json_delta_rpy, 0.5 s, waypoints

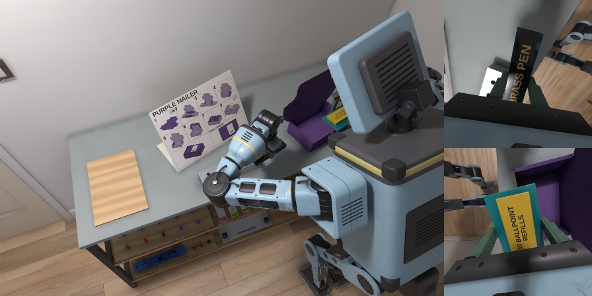R 408 -125 183, -2 11 -99, 98 17 0, 89. L 421 222 121, 2 -10 -99, -98 -18 0, 41. Base. Camera -201 681 1184, 55 -22 -81, -42 -91 -4

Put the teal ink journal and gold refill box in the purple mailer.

{"right": {"position": {"x": -1.2, "y": -0.1, "z": 0.0}, "grip": 0.72}, "left": {"position": {"x": -1.2, "y": 0.4, "z": 1.0}, "rotation": {"roll": 0.0, "pitch": -0.1, "yaw": -0.1}, "grip": 0.28}, "base": {"forward": -4.2, "left": -53.6, "turn_left": 0.0}}
